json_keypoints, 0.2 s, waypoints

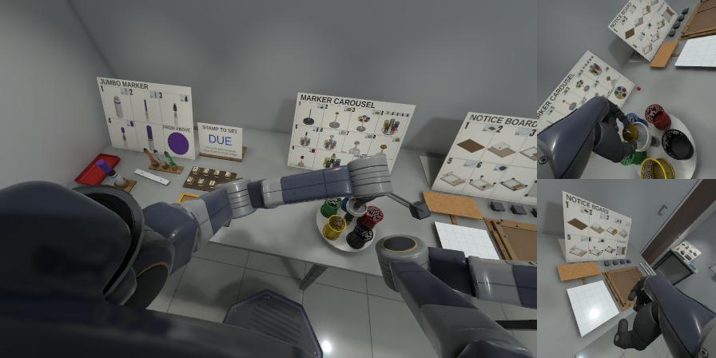R 420 -475 252, 14 2 -99, 74 -67 9, 22, tips 17 21 107, 17 72 108, 6 44 74, -10 40 66, -21 39 60. L 471 -107 188, 0 0 -100, -95 32 0, 17, tips 14 -25 124, 15 -69 125, 6 -45 69, -10 -42 62, -21 -41 56. Base. Camera 102 27 681, 55 23 -81, 39 -92 0
{"right": {"points": [404.2, -477.6, 371.1, 405.0, -460.6, 250.4, 436.0, -488.9, 254.0], "thumb": [16.7, 21.0, 106.6], "index": [16.7, 72.3, 107.5], "middle": [6.4, 43.9, 73.9], "ring": [-9.7, 40.3, 66.0], "little": [-21.0, 38.7, 59.7]}, "left": {"points": [470.5, -106.8, 307.8, 453.4, -100.6, 187.8, 488.5, -112.6, 187.9], "thumb": [13.7, -24.7, 124.3], "index": [15.5, -68.7, 125.0], "middle": [6.3, -45.0, 69.5], "ring": [-10.3, -41.6, 62.2], "little": [-21.5, -40.6, 56.1]}, "base": [0.0, 0.0, 0.000]}

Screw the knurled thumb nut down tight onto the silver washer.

{"right": {"points": [405.1, -476.9, 371.3, 405.3, -460.1, 250.7, 436.1, -488.1, 254.1], "thumb": [15.9, 20.9, 106.6], "index": [16.3, 71.8, 107.7], "middle": [6.4, 43.9, 74.0], "ring": [-9.8, 40.4, 65.5], "little": [-20.8, 38.6, 59.7]}, "left": {"points": [469.9, -106.7, 307.9, 461.5, -103.1, 187.8, 480.4, -109.7, 188.0], "thumb": [11.8, -42.6, 120.2], "index": [18.2, -49.7, 119.9], "middle": [6.3, -45.1, 68.8], "ring": [-10.3, -41.6, 62.3], "little": [-21.7, -40.7, 55.2]}, "base": [-0.2, -0.3, -0.001]}
